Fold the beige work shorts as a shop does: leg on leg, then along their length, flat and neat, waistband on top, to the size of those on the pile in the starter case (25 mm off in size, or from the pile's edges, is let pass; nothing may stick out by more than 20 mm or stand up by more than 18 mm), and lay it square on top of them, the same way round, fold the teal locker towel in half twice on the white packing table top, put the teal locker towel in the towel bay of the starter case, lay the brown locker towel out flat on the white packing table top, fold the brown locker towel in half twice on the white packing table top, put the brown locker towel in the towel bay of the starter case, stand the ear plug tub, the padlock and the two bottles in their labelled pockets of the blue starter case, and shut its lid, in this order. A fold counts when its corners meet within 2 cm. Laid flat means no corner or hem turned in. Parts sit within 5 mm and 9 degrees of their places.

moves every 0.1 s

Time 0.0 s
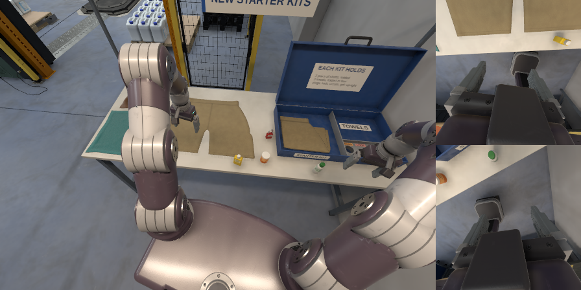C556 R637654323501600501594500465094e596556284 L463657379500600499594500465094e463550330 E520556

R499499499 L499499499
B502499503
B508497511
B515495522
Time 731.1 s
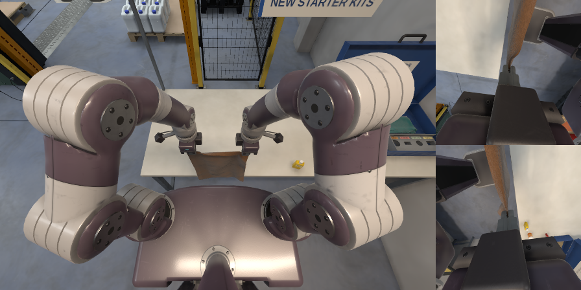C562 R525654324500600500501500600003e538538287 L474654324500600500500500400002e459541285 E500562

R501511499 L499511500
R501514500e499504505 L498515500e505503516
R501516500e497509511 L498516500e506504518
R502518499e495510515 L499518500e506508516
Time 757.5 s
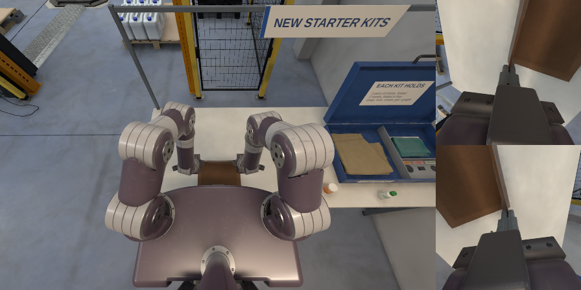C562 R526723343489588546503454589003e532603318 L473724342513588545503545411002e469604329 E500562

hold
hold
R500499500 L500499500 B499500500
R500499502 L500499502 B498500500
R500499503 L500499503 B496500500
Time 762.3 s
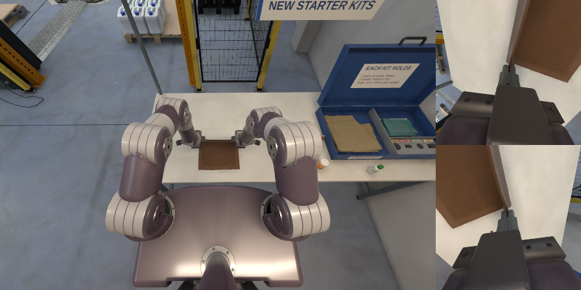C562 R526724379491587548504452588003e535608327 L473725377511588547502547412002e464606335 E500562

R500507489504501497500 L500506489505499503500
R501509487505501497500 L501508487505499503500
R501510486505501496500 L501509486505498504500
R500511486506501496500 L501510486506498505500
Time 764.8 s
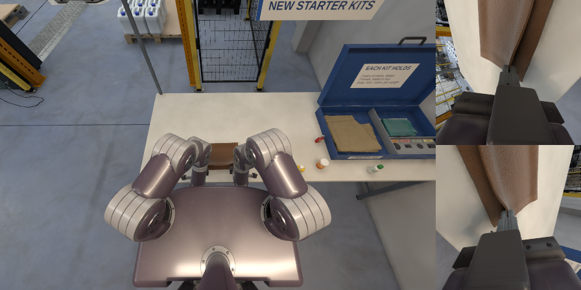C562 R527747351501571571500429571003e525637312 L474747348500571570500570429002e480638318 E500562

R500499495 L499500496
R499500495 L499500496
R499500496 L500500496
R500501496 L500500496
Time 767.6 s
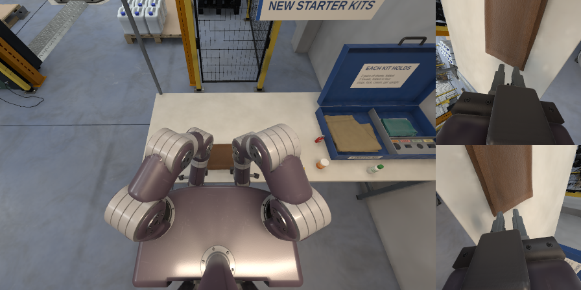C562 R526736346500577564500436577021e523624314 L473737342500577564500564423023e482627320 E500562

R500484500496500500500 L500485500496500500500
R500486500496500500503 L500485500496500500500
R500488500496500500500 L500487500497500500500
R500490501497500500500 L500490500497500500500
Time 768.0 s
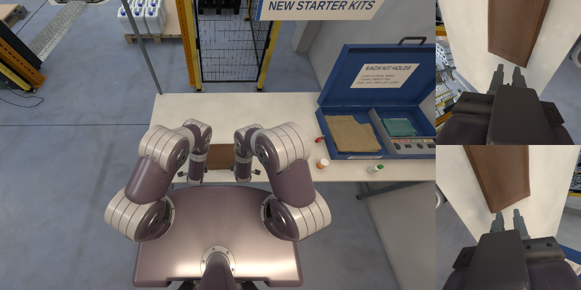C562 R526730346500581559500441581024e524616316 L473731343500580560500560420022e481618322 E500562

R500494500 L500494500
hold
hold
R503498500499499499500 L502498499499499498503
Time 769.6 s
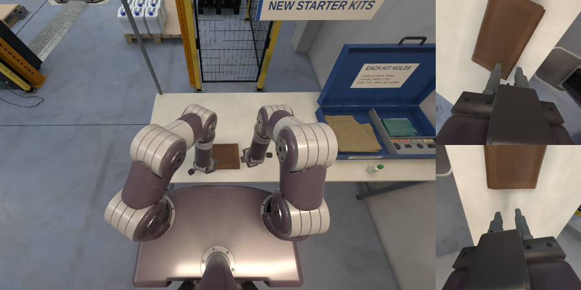C562 R540723350500593537471465589030e539601323 L491724340514592536531530410031e485602323 E500562

R514495503493492497503 L522494494490493495500
R514495503493492496500 L523495494491492496500
R513495503493491496500 L523496494491492497500
R513495503493491497500 L524496494491492497500
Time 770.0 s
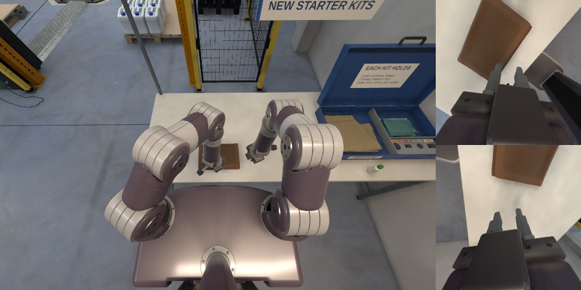C562 R546722351501596526457477587033e545598325 L501722337515596525543516411031e490598321 E500562

R514496503493491497500 L524496494491491498503
R514497503493490497500 L525497493492491499500
R513497503493490498503 L526498493493491500500
R513498502494490498500 L527498493493490501500
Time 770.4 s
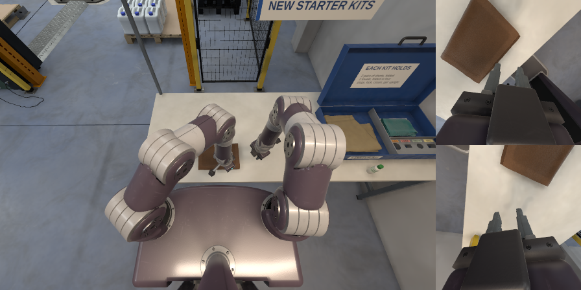C562 R553721353501599516444487582036e550596327 L513721335513598516556506418034e497596317 E500562

R514498502494490498500e511500507 L527497492493490501500
R514497503494490499500 L528497491493490501500
R513497503494490499500 L528498491494490502500
R512498503495491500500 L528498491495491502503
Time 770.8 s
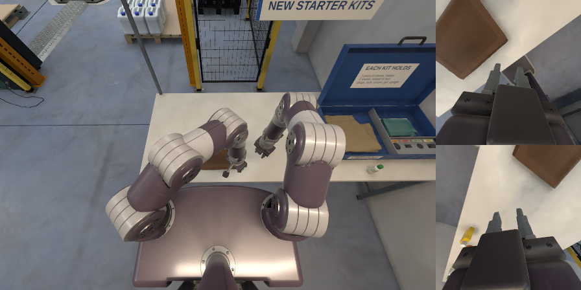C562 R559720354501600507432495573036e554596330 L525721331508599507568500427034e504596314 E500562

R511498502495491500500 L529498491496491503500
R511498501495491500500 L527498490496490503500
R510497502496491500500 L526498491496491502500
R509498501496491500500 L525498492497491502500
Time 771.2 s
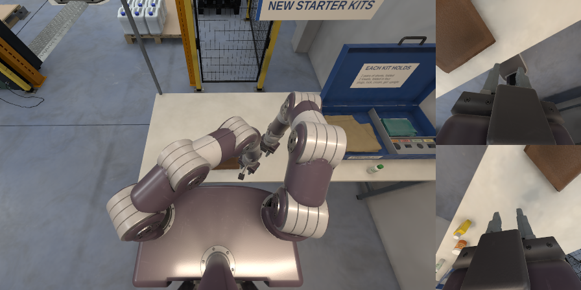C562 R564720355500600500422500563036e558597331 L537721328502600503578500437037e511599309 E500562

R508499501496492501503 L523499492497492502500
R508498502497493501500 L521499492497493502500
R507499500497493501500 L519499493498493502500
R506499501497494501500 L517499494499494502500
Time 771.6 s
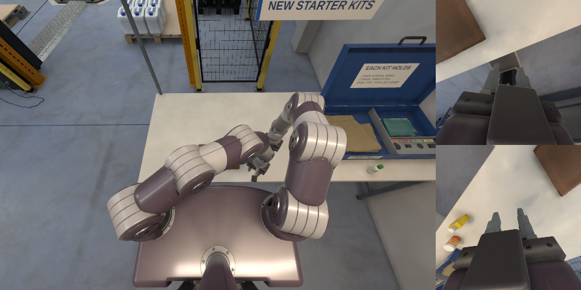C562 R567720356498600495416501554039e561598332 L546720325498600499584501446037e515603305 E500562

R505499500498495500500 L515499494499495502500
L508499496
R500498500
R499498500500500500500
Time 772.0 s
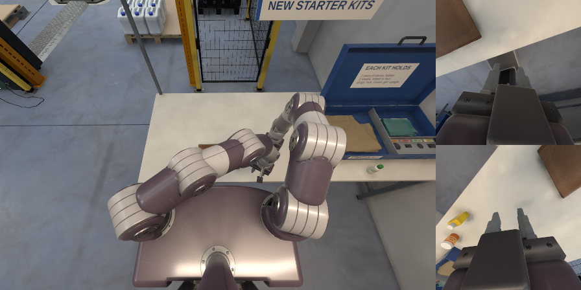C562 R568720357499600494414502551039e562599332 L549721324497600498586502449037e517606304 E500562

hold
hold
L500499499
hold
B500499503
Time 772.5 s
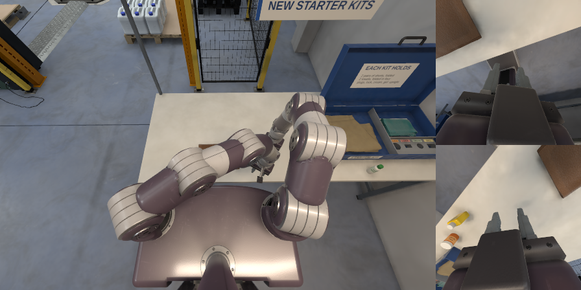C562 R569720357498600493414502551039e562599332 L550720324497600498586502449037e517606304 E500562

B500496513
B500491528
B500486541
R500500499 B500482553
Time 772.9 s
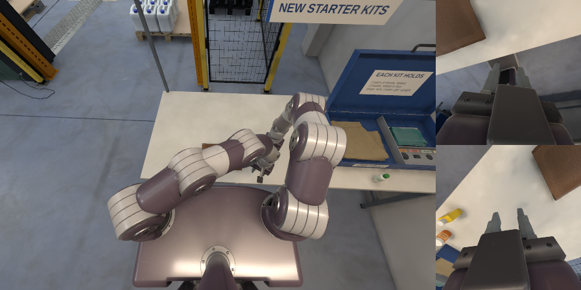C562 R569719357498600493414502551039e563599332 L550720324497600498586502449037e518606304 E500562

B500479562
B500478568
B500477571
B500476572
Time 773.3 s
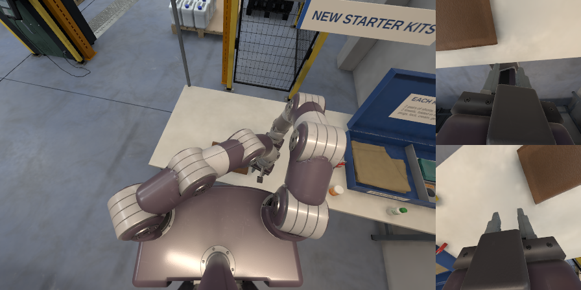C562 R568720357498600493414502551039e562599332 L550721324497600498586502449037e516606304 E500562

B500477568
B500480562
B500483554
B500486542
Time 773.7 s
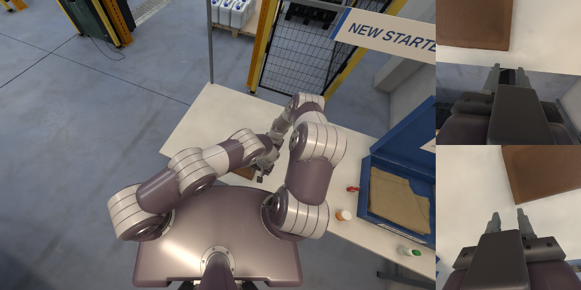C562 R568720357498600493414502551039e561599332 L549721324497600498586502449037e516606304 E500562

B500490528
B500495514
hold
hold
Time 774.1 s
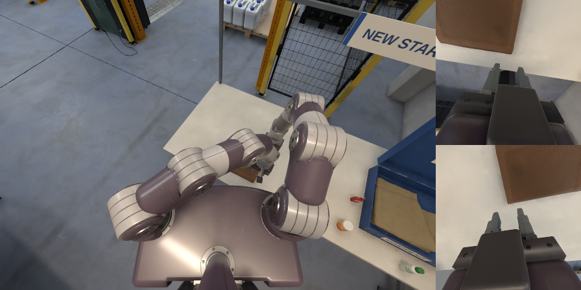C562 R568720356498600493414502551039e561599332 L549721324497600498586502449037e516606304 E500562

hold
hold
hold
R500500499 L499500499
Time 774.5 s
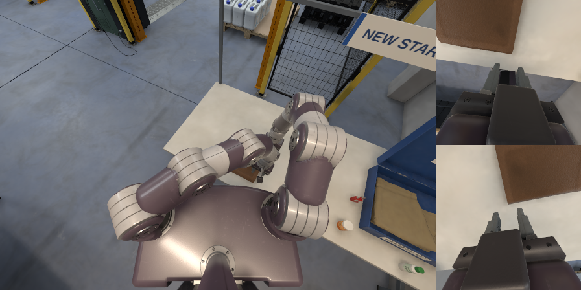C562 R569720357498600493414502551039e562599332 L550720324497600498586502449037e517606304 E500562

R499505499e500507500 L499505499e500507500
R498512499e500514500 L499513499e500515500
R498519499e500521501 L498520499e500522500
R499524499e501526501 L499524499e500526500
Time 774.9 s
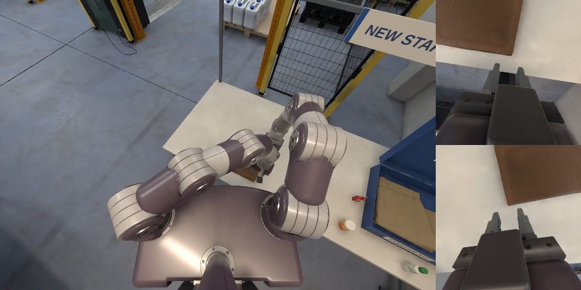C562 R568720357498600493414502551039e562599332 L550721324497600498586502449037e517607304 E500562

R500526499e501528500 L499526499e500527500
R500523499e501525500 L499523499e500524500
R499520498e500522500 L499520499e500522500
R498517499e500519500 L499517499e500519500
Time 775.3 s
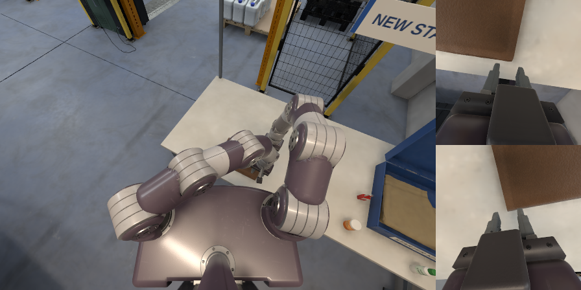C562 R569722356498600493414502551039e562601332 L549722324497600498586502449037e517608304 E500562

R499512499e500515499 L499512499e500515500
Re500507500 Le500507500
R499500499e500502500 Le500503500
Re500501501
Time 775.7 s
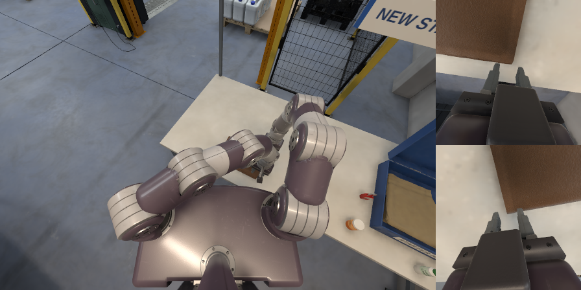C562 R569721356498600493414502551039e562600332 L550722324497600498586502449037e516607304 E500562

Re500502500 Le500502500
hold
L499500499
R498499500 L498499500 B500499500
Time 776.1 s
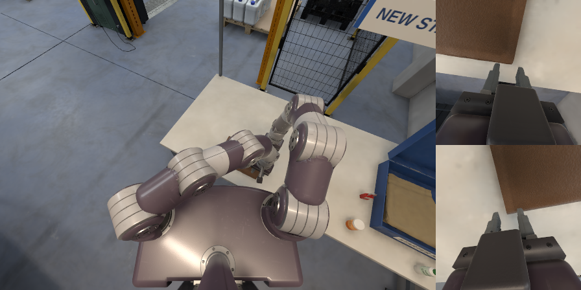C562 R568721356498600493414502551039e562600332 L550722324497600498586502449037e516607304 E500562

R497499500 L497499500 B499498501
R497499501 L496499501 B498497501
R495499501 L495499501 B497495501
R494499502 L494499502 B496493501
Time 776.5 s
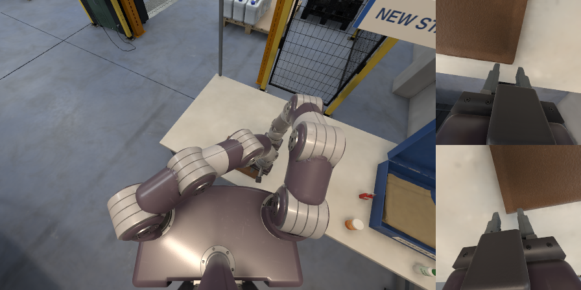C562 R567721357498600493414502551039e561600332 L548722325497600498586502449037e516607304 E500562

R493499502 L493500503 B496492501
R492499503 L491500504 B496492501
R491499504500501500500 L490499504500501500500 B495491501
R489499505 L489499504 B494490502
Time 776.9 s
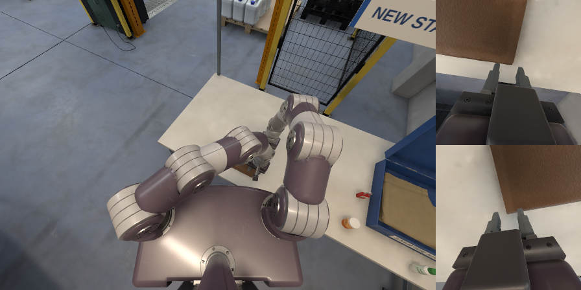C562 R564721359498600493414502551039e559601333 L545722327497600498586502449037e514606306 E500562

R489499505 L489499505 B493488502
R489499505 L488499505 B493487502
R489499505 L487500505 B493487502
R488499505 L487500506 B493487502
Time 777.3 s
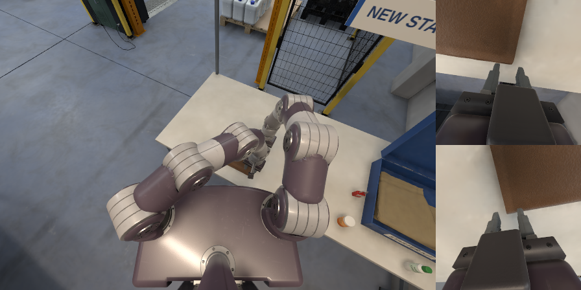C562 R559721362498600493414502551039e555602334 L540722330497600498586502448037e512605309 E500562

R487499506500501500500 L486499507500501500500 B492486502
R486499507 L486498507 B492486502
R487498506 L486499506 B492486503
R487499505 L486500506 B492485503
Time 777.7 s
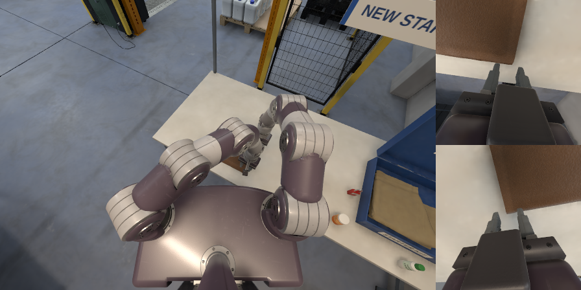C562 R554721365498600493415502552039e552603335 L535722333497600498585502447037e510603312 E500562

R487499506 L486499507 B492485502
R488499506 L488499507501501500500 B493486502
R488499507501501500500 L487499507 B493487502
R488499506 L487499506 B493487502
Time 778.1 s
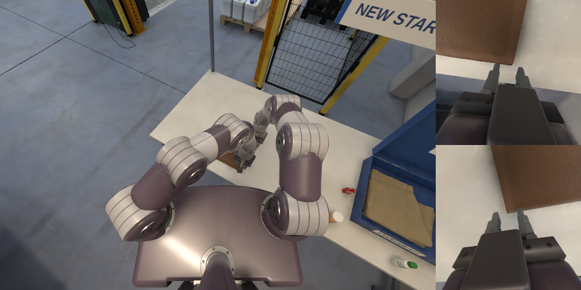C562 R549721368498600493415502553039e548604336 L529722336497600499585502447037e506602315 E500562

R488499505 L488499505 B493487502
R489499505 L489499505 B493488502
R491499504 L490499504 B494489502
R491499503500501500500 L490499504500501500500 B495490502
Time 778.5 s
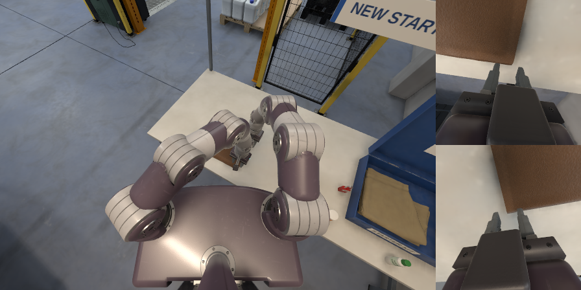C562 R545721370498600494415502553039e545605336 L525722339497600499585502447037e504601317 E500562

R491499504 L491500504 B495491501
R492499504 L492500504 B495493501
R494498502 L493499502 B496494501
R495499501 L494498501 B498495501
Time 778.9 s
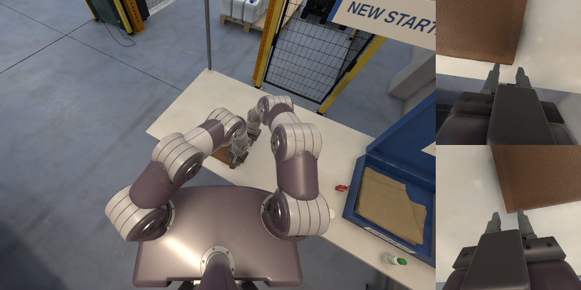C562 R542721372498600493416502554039e543606337 L521722340497600499584502446037e502601319 E500562

R496499501 L496499501 B498496501
R497499501 L497500501
B499499500
hold
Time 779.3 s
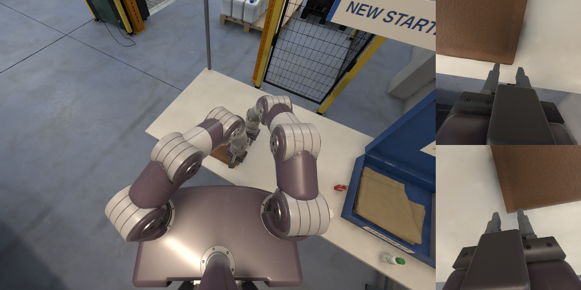C562 R541721373498600493416502554039e543606337 L520722341497600499584502446037e501601319 E500562

hold
hold
R499500499501500500500 L500501499
R499502500502500501500 L500503499501500501500
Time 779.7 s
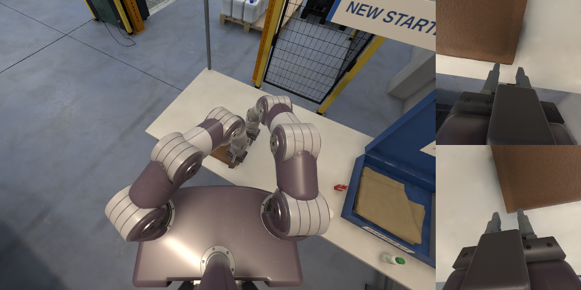C562 R541721373498600494416501554039e543606337 L521722341497600499584502446037e502601319 E500562

R499503500502500502500 L501505499502500502500
R500504499503500502497 L502506499502500502500
R500505500503500502497 L502506500502499502500
R499506500503500502500 L500507500503499502500
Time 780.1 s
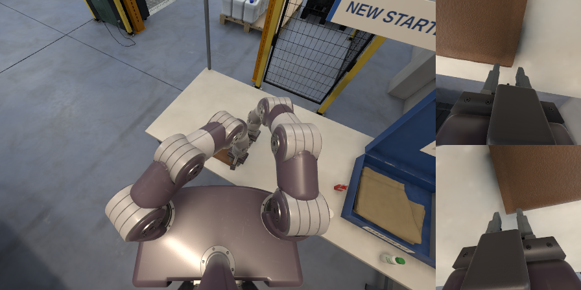C562 R541723373495600498416497554036e544607336 L521725341494600501584506447037e503605318 E500562

R499507500504500502500 L501508500503500502500
R499507499504500503500 L501509499503500502497
R499508499504499503500 L501508499503499502500
R499509500504499503500 L500508499503499502500
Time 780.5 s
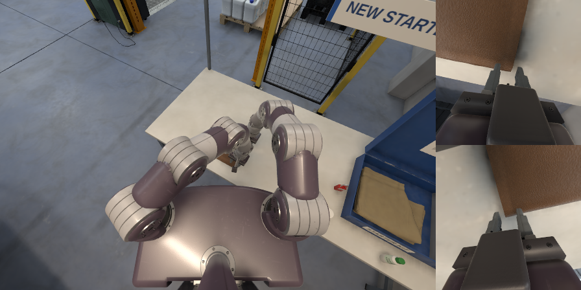C562 R541727373491600503416491553036e546610335 L522729341490599505584511448034e505609316 E500562

R499509499503500502500 L500508499502500502500
R500508499503500502500 L499509498
R499508499 L499508499
R499508499 L499507499501500500500
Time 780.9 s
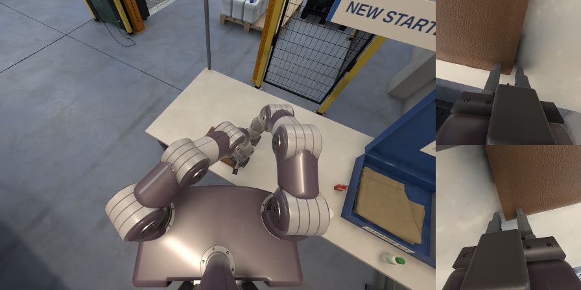C562 R541731373488599507416486552036e547614335 L522733341488599507584514448034e506614315 E500562

R499507500 L499505500
R499506499 L499505499
R499503499
R499500499501500500494 L499500499500500500495
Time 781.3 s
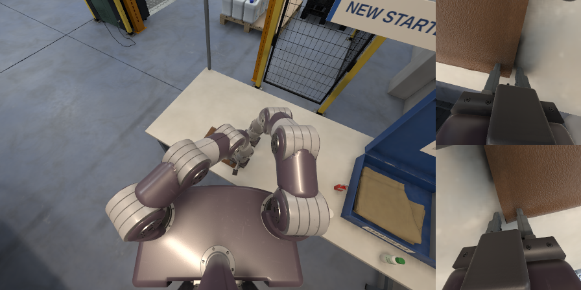C562 R541734374488599507416486552036e547617335 L522735341488599508584514448035e506616315 E500562

R499500500 L498500500
R498500500501500501492 L497500501501500501495
R497500500 L497500501
R497500500 L497500500
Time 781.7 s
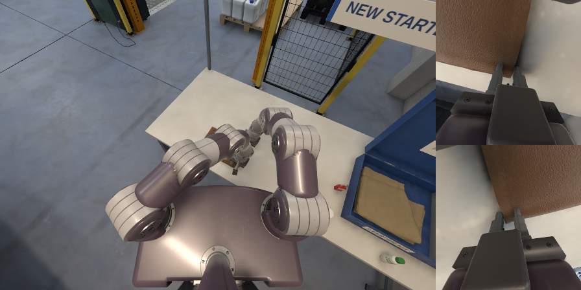C562 R540734374487599508416484552026e547617334 L522735342487599508584516448026e506616315 E500562

hold
hold
hold
hold
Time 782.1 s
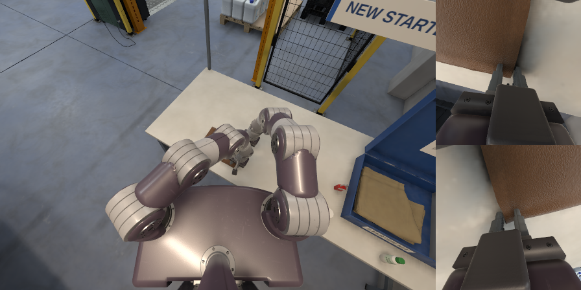C562 R540734374487599508416484552026e547617334 L521735342487599508584516448026e506616315 E500562

R499501499499500499495 L498501499499500499495
hold
R498501500499500499496 L497501500499500499497
R497500500499500497500 L496500500499500498500
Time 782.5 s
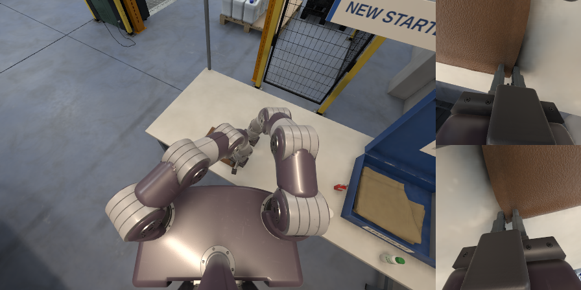C562 R540734375488599507416486552019e546617335 L521735343488599507584514448019e505616316 E500562

R497500500498500496495 L496500500498500496494
R497501500497500495500 L496500500496500495500
R497501500497500494495 L496501500496500495496
R497500500497500495500 L496501500497500495500
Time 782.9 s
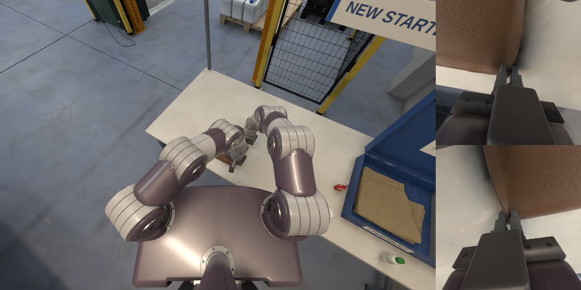C562 R539734375495600503415494552013e543617337 L520735343495600503585505447012e503614319 E500562

R498501499497500495495 L496501500497500496496
R498501500498501496500 L496501500498500497500
R497502500498501497495 L496502500498500498500
R497502500499500499495
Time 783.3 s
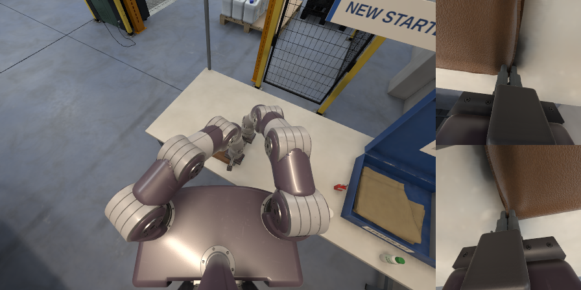C562 R538733376500600500415500553006e541618337 L520734344500600500585500447008e501614321 E500562

R498504498 L496502499
hold
L497502499500500500500
hold
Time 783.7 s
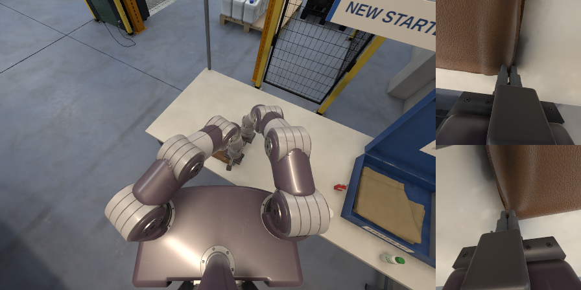C562 R538733377500600501415499552006e540618337 L519734344500600501585500447008e500613322 E500562

hold
hold
R498502498 L497500499
R497500498 L496497499
R496497499 L495494500
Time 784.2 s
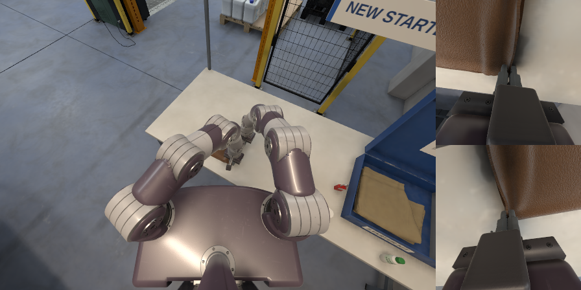C562 R537732376500600500415500553005e540617337 L519733344500600500585500447007e500613321 E500562

R496494500 L495492500
R496491501 L495491500500500500495
R496490501 L496490500
R497491500 L497491500
